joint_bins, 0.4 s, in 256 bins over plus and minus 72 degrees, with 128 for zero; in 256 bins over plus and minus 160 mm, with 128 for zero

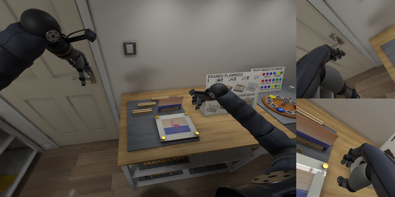R joints 12 59 -5 108 41 -77 38, 518 -451 150, 0 0 -100, 94 -34 -1, 30, tips 15 24 124, 24 69 125, 7 70 125, -10 40 66, -22 39 60. L joints 92 29 -63 90 61 -97 50, 616 115 401, 0 0 -100, -100 4 0, 96, tips 15 12 123, 21 -106 124, 4 -106 125, -13 -107 122, -28 -104 102. Torso joints 728. Base. Camera 132 -25 646, 72 -21 -67, -28 -96 0

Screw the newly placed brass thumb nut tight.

146 120 112 123 125 125 125 80 128 128 128 128 128 128 128 128 128 128 128 128 128 128 128 128 129 128 128 128 128 128 255 128 128 128 128 128 128 128 128 128 128 128 128 128 128 128 127 128 128 121
